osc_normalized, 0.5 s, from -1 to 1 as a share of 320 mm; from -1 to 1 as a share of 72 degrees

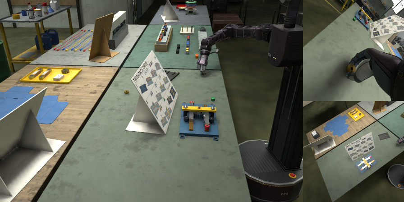R 484 -193 16, 0 0 -100, 50 87 0, 22, tips 13 21 104, 20 55 105, 5 56 105, -8 34 54, -18 33 48. Base. Camera 1046 1540 739, -10 -88 -46, -99 12 -2

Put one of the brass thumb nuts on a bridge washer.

[0.006, 0.005, 0.161, 0.000, 0.000, 0.011, 0.84, -0.001, 0.003, 0.000, -0.002, -0.009, -0.001, -0.002, -0.009, -0.002, 0.000, 0.000, -0.012, 0.001, 0.003, -0.010, 0.000, 0.000, 0.000]
